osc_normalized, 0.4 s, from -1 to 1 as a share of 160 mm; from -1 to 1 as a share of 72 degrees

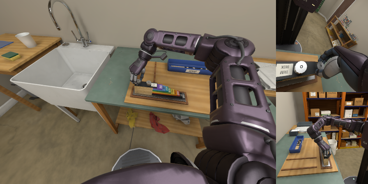R 466 -77 959, 0 0 -100, -55 84 0, 21, tips 13 22 105, 20 55 105, 6 56 106, -9 34 55, -18 33 50. Base. Camera 126 -15 1304, 61 -11 -79, -18 -98 0

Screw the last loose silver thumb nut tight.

[0.002, 0.002, 0.000, -0.007, 0.000, -0.495, 0.89, 0.002, 0.039, -0.010, -0.006, -0.027, -0.012, -0.003, -0.021, -0.008, 0.000, 0.000, -0.019, 0.004, 0.000, -0.014, 0.000, 0.000, 0.000]
